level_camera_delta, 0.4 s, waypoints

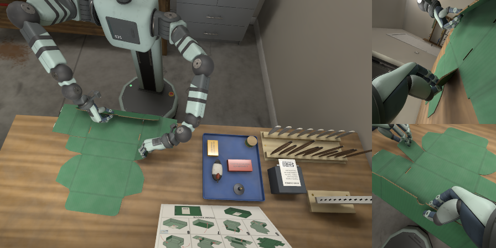R -296 825 406, 57 72 41, -5 52 -85, 1, tips 15 25 104, 18 38 104, 5 38 101, -9 36 100. L -121 825 229, -43 85 -31, 88 47 6, 0, tips 12 -31 102, 17 -43 104, 3 -45 103, -10 -43 101. Base. Camera 1687, 7 91 41, 100 -7 0

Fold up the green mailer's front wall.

R503482516474501493510t498496500i500509501m501509502r500509501 L499505501501499498500t506469483i499520488m501507496r500506497
